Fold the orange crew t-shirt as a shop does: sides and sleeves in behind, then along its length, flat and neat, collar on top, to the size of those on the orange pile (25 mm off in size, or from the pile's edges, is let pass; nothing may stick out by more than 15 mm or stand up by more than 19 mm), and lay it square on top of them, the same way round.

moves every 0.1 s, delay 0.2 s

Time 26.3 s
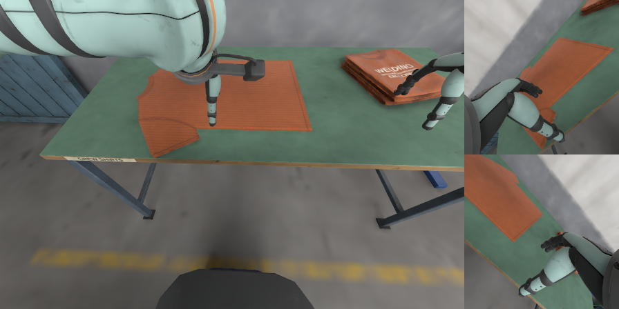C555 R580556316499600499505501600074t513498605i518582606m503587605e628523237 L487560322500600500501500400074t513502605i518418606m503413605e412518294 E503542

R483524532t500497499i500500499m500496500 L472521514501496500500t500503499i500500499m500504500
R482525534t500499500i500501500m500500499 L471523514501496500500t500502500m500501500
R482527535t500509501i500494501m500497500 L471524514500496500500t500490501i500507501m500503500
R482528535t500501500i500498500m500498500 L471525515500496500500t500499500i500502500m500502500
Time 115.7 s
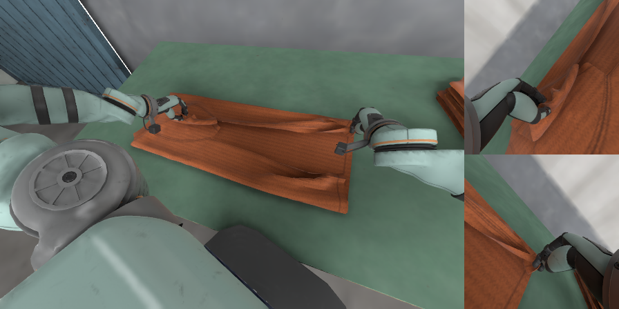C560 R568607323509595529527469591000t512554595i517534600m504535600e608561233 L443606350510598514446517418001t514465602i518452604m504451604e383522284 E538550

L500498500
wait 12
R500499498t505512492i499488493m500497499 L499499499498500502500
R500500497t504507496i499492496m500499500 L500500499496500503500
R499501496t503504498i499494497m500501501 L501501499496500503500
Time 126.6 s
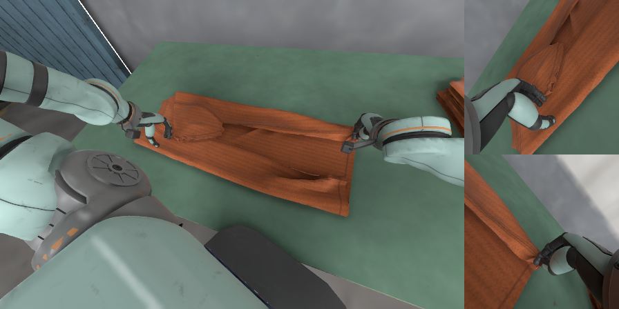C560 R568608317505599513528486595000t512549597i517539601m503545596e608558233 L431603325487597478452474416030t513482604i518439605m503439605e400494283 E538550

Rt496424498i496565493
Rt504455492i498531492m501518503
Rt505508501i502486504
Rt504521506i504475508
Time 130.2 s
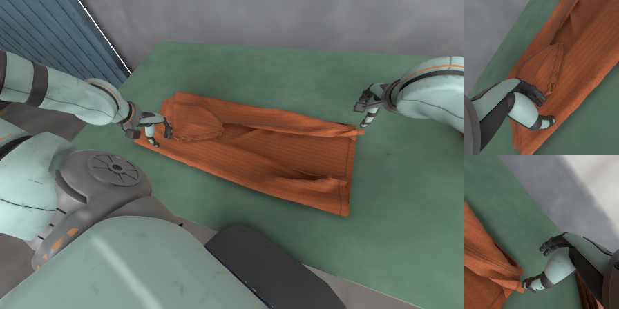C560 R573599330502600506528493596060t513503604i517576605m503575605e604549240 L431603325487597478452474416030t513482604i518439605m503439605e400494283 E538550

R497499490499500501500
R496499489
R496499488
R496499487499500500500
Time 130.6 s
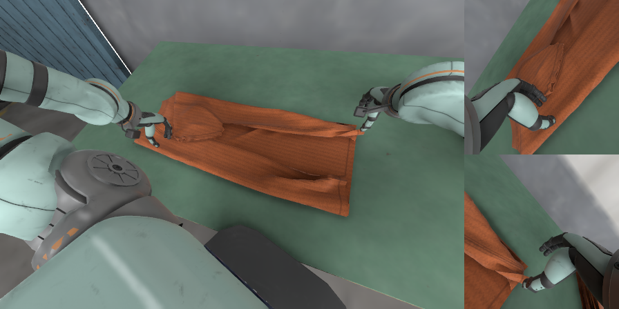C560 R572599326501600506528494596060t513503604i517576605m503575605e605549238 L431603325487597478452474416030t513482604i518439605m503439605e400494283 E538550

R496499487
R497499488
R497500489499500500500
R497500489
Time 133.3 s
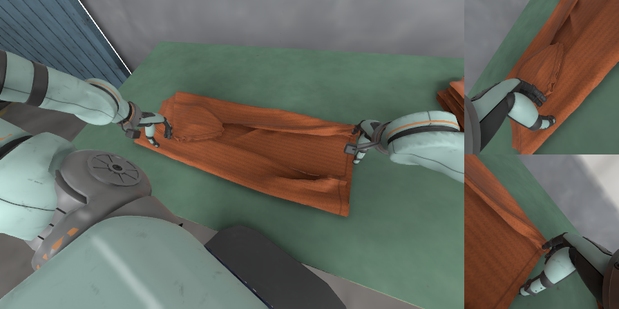C560 R567609311500600501528499596060t513491604i513588604m505538571e609554232 L431603326487597478452474416030t513482604i518439605m503439605e400494283 E538550

hold
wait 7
Rt500503501i500499500
R500497499i500498501 L501497500501500499500
R500496499499500500500t500503501 L501495501
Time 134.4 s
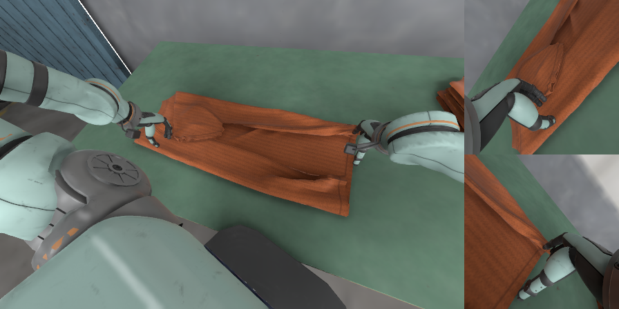C560 R567609311500600501528499596060t513490603i513587604m505536562e609554232 L431603326487597478452474416030t513482604i518439605m503439605e400494283 E538550

R500494499 L502494503502500499500
R501493499 L504493506502500498500
R501492499 L505491508502500498500
R501491499 L505490509502500499500
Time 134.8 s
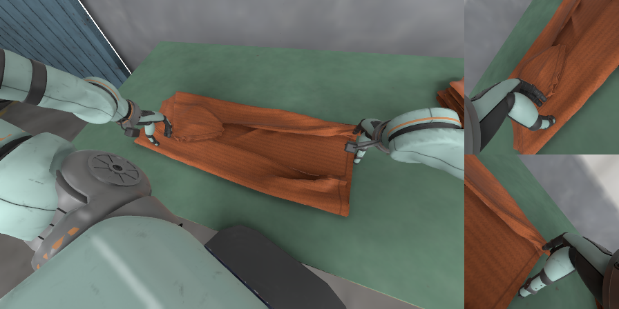C560 R567608311500600500528500596055t513493604i513585605m505536562e609553233 L432602327488597480452477416030t513482604i518439605m503439605e401493283 E538550

R501490499 L506489510502500499500e501499501
R501490499 L506489510502500499500e494504498
R500491499 L506490510502500498500e491507498
R501492499t500502500i500498500 L507490509503500498500t500501500i500499500m500499500e490508499
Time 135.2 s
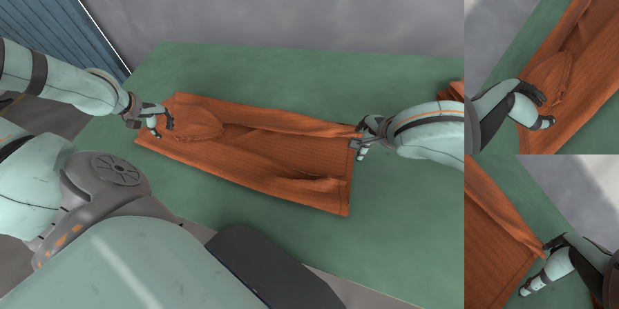C560 R567604312500600500528500596055t513493604i513585605m505536562e609551233 L435598332490598483451480415030t513482604i518439605m503439605e402493283 E538550

R502492499t500506502i500493502 L509490509503501499500e493507501
R503493499t500502500i500498500 L511490510503503499500t500502500i500498500m500498500
R505494499t500505501i500495501 L515491510503503498500
R506493499t500515501i500485501m500500498 L518490510503503498500t500503500i500498500m500498500
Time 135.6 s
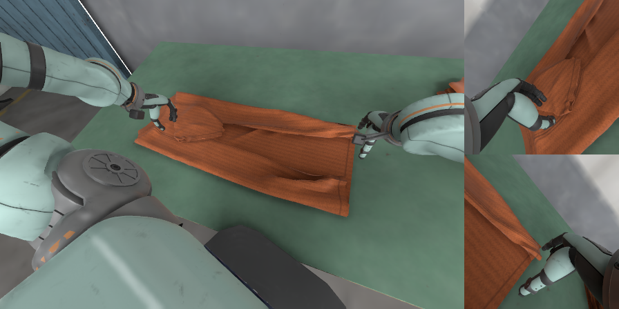C559 R568601312500600500528500596050t513497605i513581606m505536562e610549232 L439595338492599487449485415032t512483604i518438605m503438605e399495283 E538550

R507493498t500502500i500501499m500501500 L521490510503503498500
R508493497t500500499i500506498m500500501 L523490510503503498500t500503500i500498500m500498500
R508493498t500496498i500511497m500500501 L524490510503503497500
R508493498t500499499i500505498 L524490510503504497500t500502500i500498500m500498500
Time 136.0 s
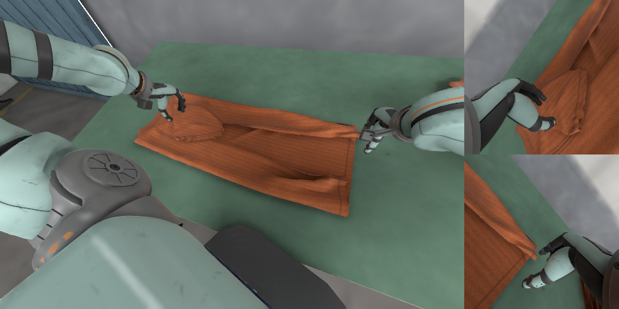C559 R571599312500600500528500596037t513504606i513571608m505537562e611547230 L447592342494599490446489417036t512485604i518436605m503436605e399497286 E538550

R508494498t500502500i500499498 L523490509503504498500
R507495498t500507501i500499500m500500499 L521491507503503498500t500502500i500498500m500498500
R507495498t500502500i500508498m501500500 L519492506503503498500
R506496498t500503499i500504498m500500501 L516493505503503498500t500503500i500498500m500498500
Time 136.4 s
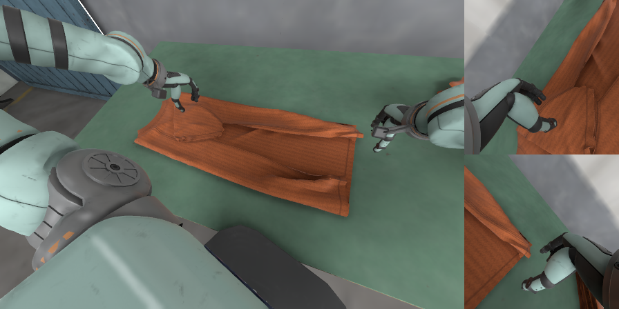C559 R574597311500600500528500596041t513502605i513575607m505537562e612546228 L457588347497600495441494420040t512487604i518435605m503434605e398501292 E538550

R504497498t500501499i500496498m500500501 L511495503503503498500i500498500m500498500
R502497498t500503500i500491499 L507497501503503498500
R501498498t500511500i500492501m500500499
Rt501524497i501480499m500500497
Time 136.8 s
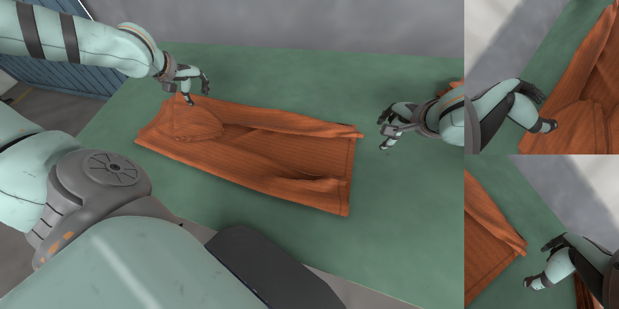C559 R576596311500600500528500596036t513506604i513574605m505537563e613546227 L464586349500600499437499423045t512489604i518432605m503432605e398503295 E538550

Rt500502500i500495500m500500499 L500498498
Rt500493500i500503499
hold
Rm500500501
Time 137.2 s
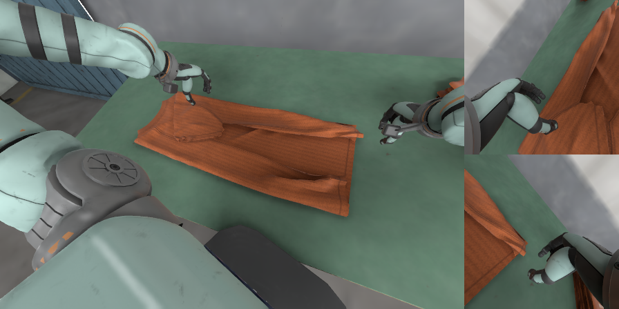C559 R576596311500600500528500596018t513519604i513562605m505537561e613546227 L464586349500600500436500423045t512490604i518432605m503432605e398503295 E538550

hold
R500498498500498501500 L501498499500502500500t501505500i500495500m500495500
R500498497500494501500 L504498499500506500500t501509500i500491500m500491500
R500498494500491500500e503498494 L508499498501508500500
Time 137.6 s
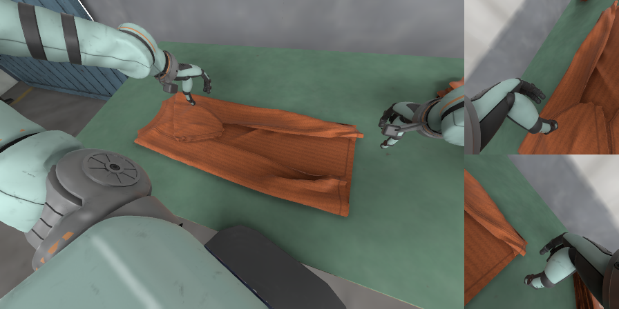C559 R576596311500600500528500596032t513509604i513570605m505537562e613546227 L464586349500600500436500423045t512490604i518432605m503432605e398503295 E538550

R500497492500491500500 L512499496500508500500
R500496490500491500500 L516499496500509500500t500502500
R499496487500490500500 L521500496500509500500
R499496485500490500500 L525500495500508499500
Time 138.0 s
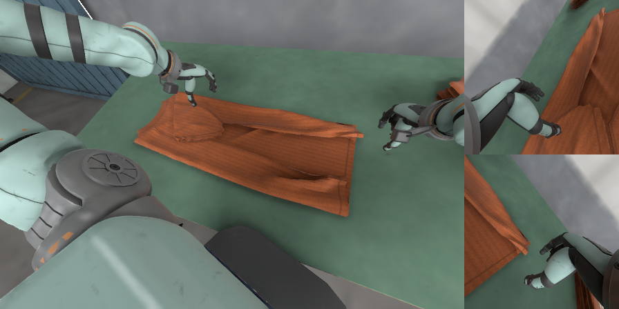C560 R576596309500600500516501599033t513508604i513570605m505537562e615545223 L468586349500600500428500431062t513498604i518423605m503423605e398506298 E538550

R499496484500491500500 L528500494500508499500
R498495483500491500500 L531500494501509500500
R498495482500490500500 L534501494501509500500
R498496481500490501500 L536501493500508499500
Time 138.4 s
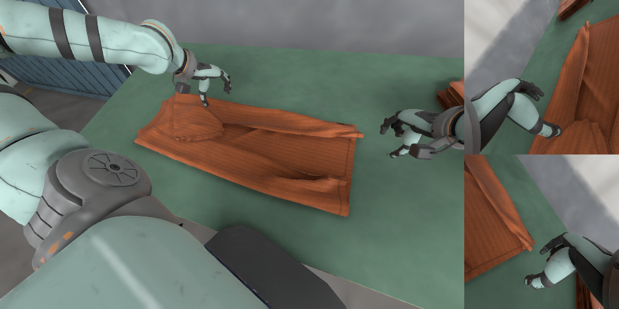C559 R576594303500600500501500600033t513508604i513570605m505537562e617544217 L480587347500600500419500441063t513499604i518423605m503423605e398516308 E538550

R498496481500491501500 L538501492500508499500
R498495481500491500500 L539501492500509500500e524543533
R498495481499490500500 L540502492500509500500
R498496481499490500500 L540502492501508500500
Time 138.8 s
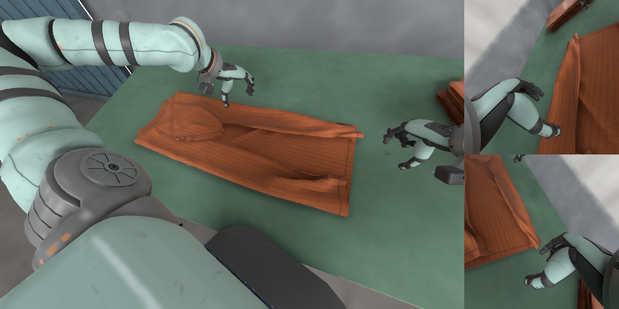C559 R575593295500600500486500599033t513508604i513570605m505537562e619543209 L496588344500600499412500452063t513498604i518423605m503423605e405534322 E538550

R498497482500491500500 L540502491501508500500
R497496484500491501500 L540502491500509499500
R498496485500490501500 L539502491500509499500
R498497486500490500500 L538502491501508499500
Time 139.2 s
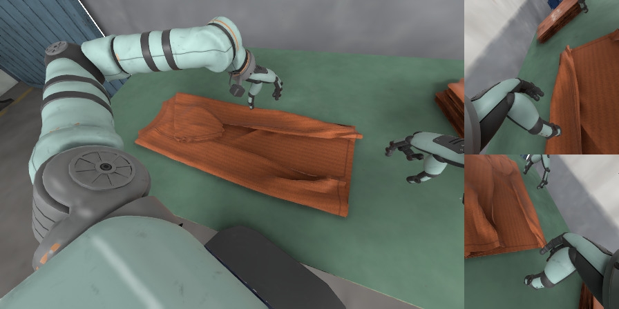C559 R574592287500600500472500596033t513508604i513570605m505537562e620542202 L514590342500600500407500464063t513498604i518423605m503423605e420548333 E538550

R497498488500491500500 L536502491501508499500
R497498491500491500500 L533502492500508500500
R497498493500491500500 L531503492500509500500
R496499493500491500500 L528503492500509499500
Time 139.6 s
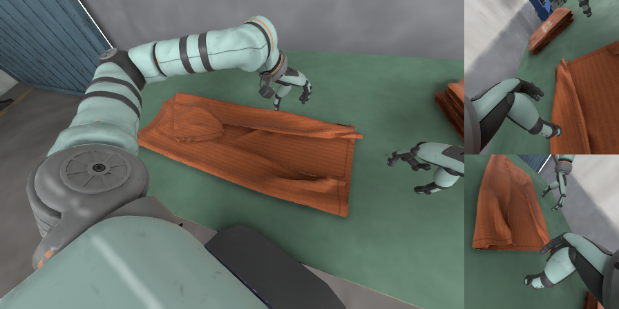C559 R573592282500600500459500591033t513508604i513570605m505537562e621541198 L531592338500600500403500477063t513498604i518423605m503423605e436555337 E538550

R496500493499491500500 L525503492500508499500
R495501494499491500500 L522502492501508499500
R495501494500491500500 L520503492501507499500
R495501494500491500500 L520503492500507500500
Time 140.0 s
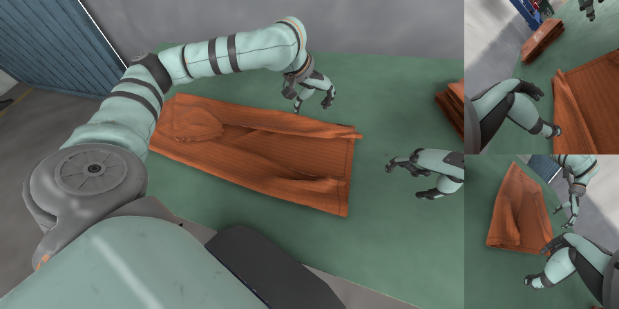C559 R571592280500600499446500584033t513508604i513570605m505537562e621542197 L543594335500600500401500490063t513498604i518423605m503423605e448559338 E538550

R494501494500491500500 L520504491500507500500
R494502495500491500500 L519505492500506499500
R494502495500491500500 L518505492500506499500
R494502496500491500500 L516506493500507500500
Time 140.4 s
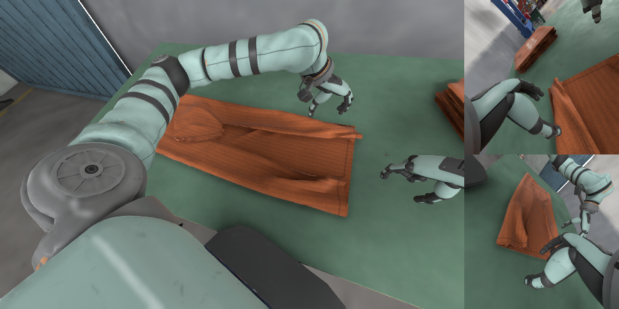C559 R569593277500600500435500576033t513508604i513570605m505537562e621543197 L552597332500600500400500500063t513498604i518423605m503423605e457562338 E538550

R494502496500491500500 L514506494500507500500
R495502496500491500500 L511506495500507499500
R495502496500491500500 L507506497501507499500
R495501497500491500500 L503506498501505500500
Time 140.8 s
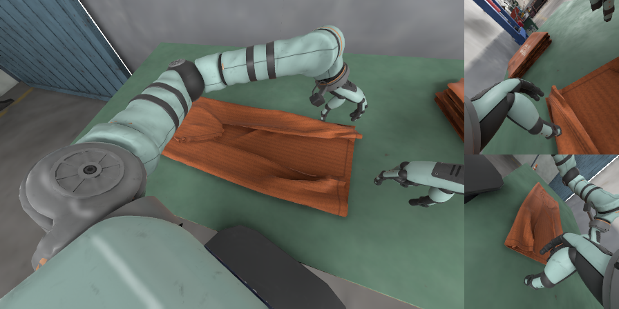C559 R567595276500600500425500566033t513508604i513570605m505537562e620545198 L559600329500600499401500511063t513498604i518423605m503423605e464565336 E538550

R495501497500491500500 L500506498500502500500
R496501498500491500500 L499507499
R496501498500491500500 L499508499
R497500498500491500500 L499508499
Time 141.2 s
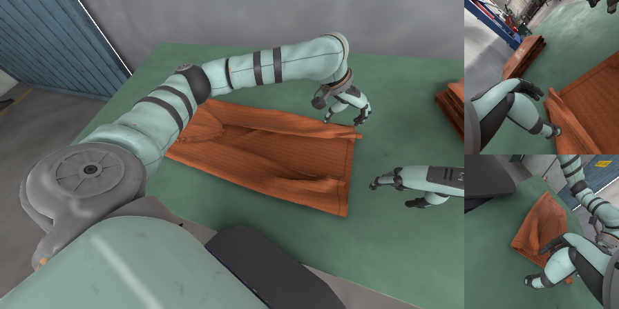C559 R565596275500600500417500555033t513508604i513570605m505537562e620547200 L561603328500600500401500517063t513498604i518423605m503423605e465567335 E538550

R498499499500491500500 L499508499
R498499499500493500500 L499508499
R499499499500496500500 L499507498
L499505498
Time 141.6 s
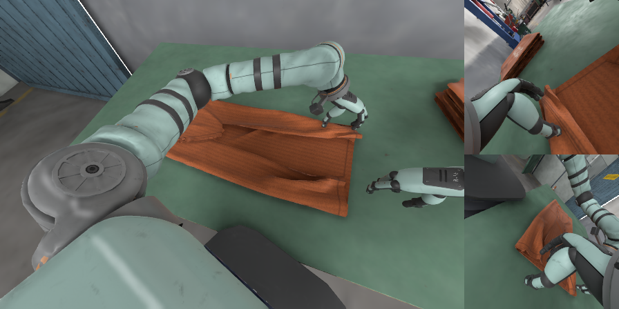C559 R565597274500600500410500543033t513508604i513570605m505537562e620549202 L561608328500600500401500517063t513498604i518423605m503423605e465569334 E538550

L498504498
L498503498
L498501496
L498500495
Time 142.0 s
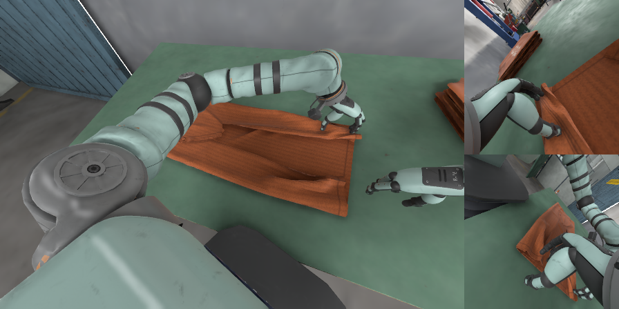C559 R564597274500600500409500541033t513508604i513570605m505537562e620549202 L560611328500600500401500517063t513498604i518423605m503423605e465571334 E538550

L497499494
L496499493
L497499492500501500500
L497499492
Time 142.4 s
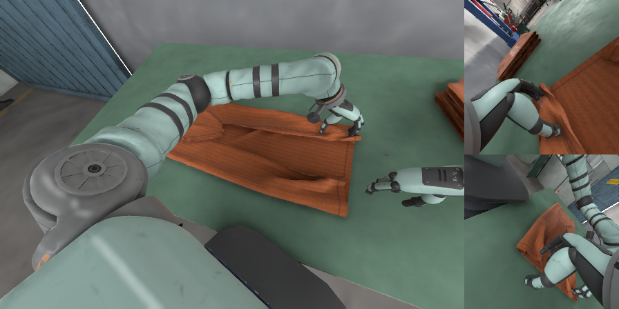C559 R565597274500600500409500541033t513508604i513570605m505537562e620549202 L559611325500600500401500517063t513498604i518423605m503423605e464571334 E538550

L497498492500501500500
L496498491
L496499491500501500500
L496499491
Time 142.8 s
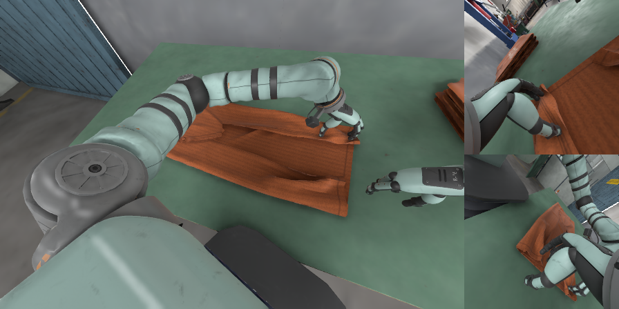C559 R565597274500600500409500541033t513508604i513570605m505537562e620549202 L559611323500600500402500518063t513498604i518423605m503423605e463572334 E538550

L496498491500501500500
L496498490
L496499490500501500500
L496499491
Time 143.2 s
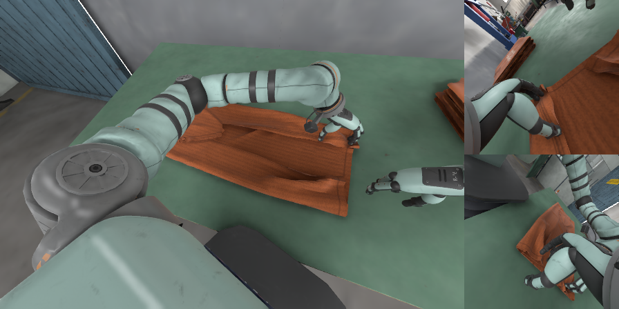C559 R565597274500600500409500541033t513508604i513570605m505537562e620549202 L557611318500600500402500519063t513498604i518423605m503423605e462572334 E538550

L496499491500501500500
L496499491
L496498492500501500500
L497498492
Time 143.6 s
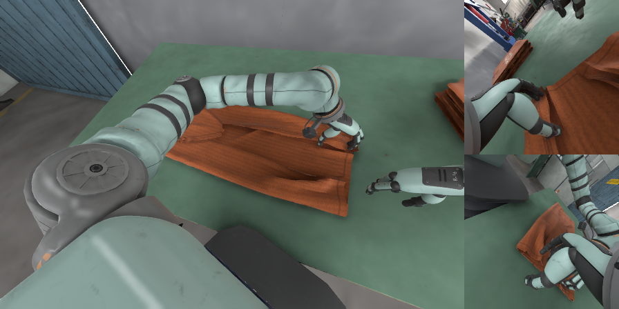C559 R565597274500600500409500541033t513508604i513570605m505537562e620549202 L556611315500600500402500521063t513498604i518423605m503423605e461572334 E538550

L497499492500501500500
L497499494
L498498495500501500500
L498498496499502500500
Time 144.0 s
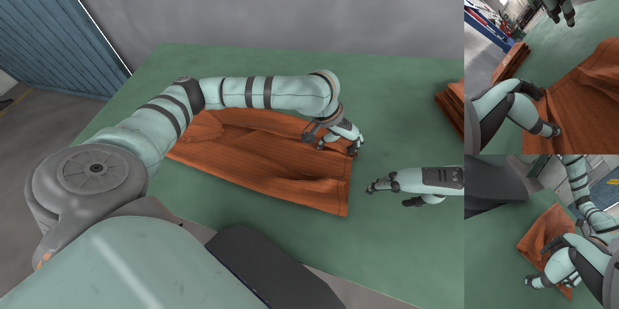C559 R565597274500600500409500541033t513508604i513570605m505537562e620549202 L555611312500600500402500522063t513498604i518423605m503423605e461573334 E538550

L499499497
L499498498500501500500t500499500i500501500m500501500
L499495499
L500492499500502500500t500496500i500503500
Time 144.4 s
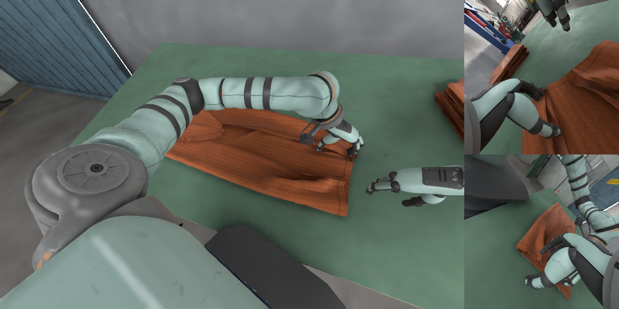C559 R565597274500600500409500541033t513508604i513570605m505537562e620549202 L554611311500600499403500523063t513498604i518423605m503423605e461573334 E538550

L500489499500502500500t500489500i500507500m500503500
L500486500500502500500t501483500i499511500m500506500
L500484500500502500500t501482499i499512500m500507500
L500485500500502500500t500501500i500501500m500501500
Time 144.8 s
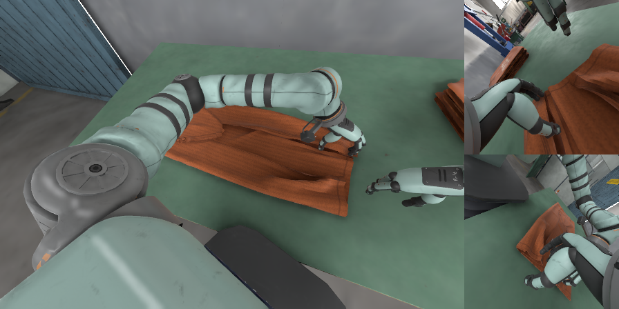C559 R565597274500600500409500541033t513508604i513570605m505537562e620549202 L555607311500600500404500526049t513490604i518430605m503426605e462570335 E538550

L500486500500502500500t499510500i500494500m500499500
L500487500t499511500i501494500m500499500
L499491499500502500500i500497500m500501500
L499494499
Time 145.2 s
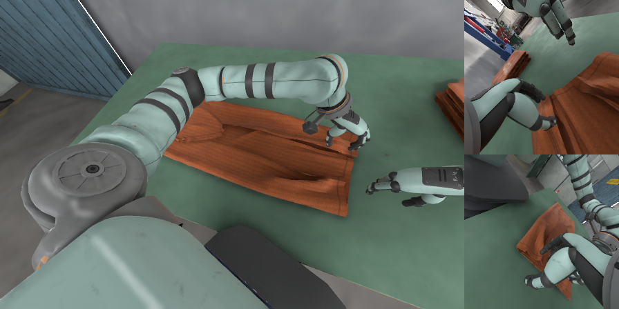C559 R565597274500600500409500541033t513508604i513570605m505537562e620549202 L555602311500600500404500529047t513489605i517431605m503428605e462566336 E538550

hold
hold
hold
hold
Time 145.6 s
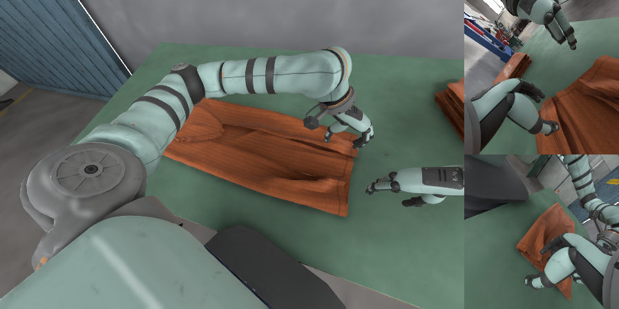C559 R565597274500600500409500541033t513508604i513570605m505537562e620549202 L555600311500600500405500530051t512492604i517429605m503429605e463566336 E538550

hold
R498499500 L499499500
hold
R499499500
hold
L499499499
L499499499500499500500t500498500
L499498499500493500500i500501500m500501500
L500498500500486500500i500502500m500502500
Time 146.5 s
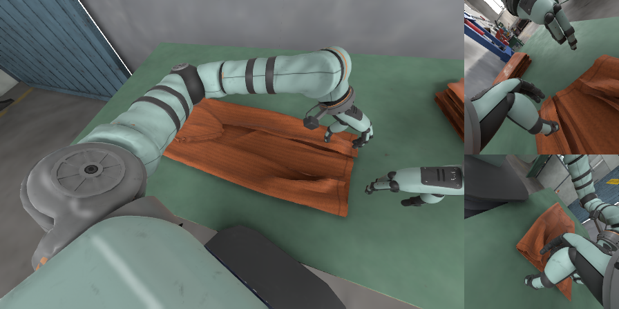C559 R564597274500600500409500541033t513508604i513570605m505537562e620549203 L555601311500600500405500530051t512492604i517429605m503429605e463566336 E538550

L502499500500483501500t500495500i500503500
L502499500500483501500t500499500i500502500m500502500
L503499501500483501500t500496500i500503500
L504499501500482501500t500500501i500501500m500502500
